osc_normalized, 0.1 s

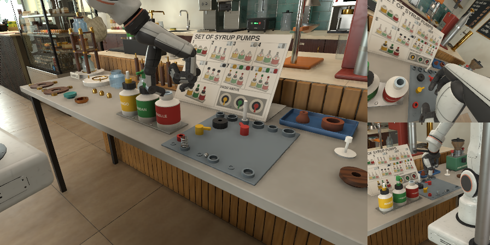R 511 -178 140, 1 -2 -100, 81 -59 2, 25, tips 23 30 158, 24 92 157, 9 62 105, -14 57 94, -31 55 85. Base. Camera 19 -576 338, 73 55 -41, 59 -81 -4

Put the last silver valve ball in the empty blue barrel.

[-0.009, -0.020, -0.013, 0.002, 0.003, 0.033, 0.81, 0.004, 0.013, -0.001, 0.004, -0.010, 0.001, 0.000, 0.000, 0.000, 0.000, 0.000, 0.000, 0.000, 0.000, 0.000, 0.000, 0.000, 0.000]
